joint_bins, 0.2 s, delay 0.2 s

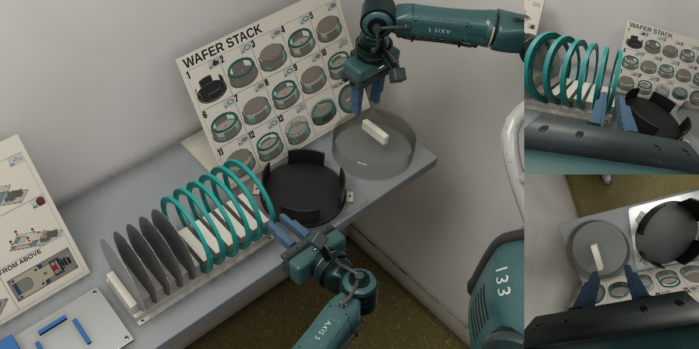R joints 100 51 -97 79 -84 91 -139, 535 -333 1041, 1 1 -100, 24 97 1, 44. L joints 55 24 -92 110 -29 -74 -88, 516 -12 980, 96 -24 -13, -24 -97 0, 18. Torso joints 429. Base. Camera 83 564 1920, 42 -52 -74, -79 -61 -2

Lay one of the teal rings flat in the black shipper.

128 128 128 128 128 128 128 102 128 127 129 125 128 130 128 41 128 128 128 128
